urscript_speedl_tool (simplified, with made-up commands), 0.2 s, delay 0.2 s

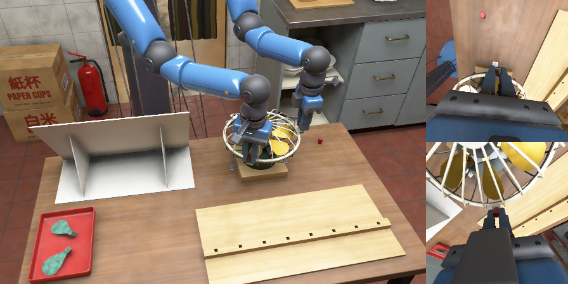R 96 748 774, 0 100 0, 94 0 -35, 13. L 270 751 920, -1 100 0, 17 0 -99, 13. Base. Camera 901, -1 67 75, 100 1 0

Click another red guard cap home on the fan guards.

right: speedl(in_tool([0.001, -0.002, 0.002, 0.00, 0.05, 0.00]), a=5)
right: rq_move(255)
left: speedl(in_tool([0.000, 0.000, 0.000, 0.03, -0.01, 0.00]), a=5)
left: rq_move(178)
set_base([0.000, 0.000, 0.00])
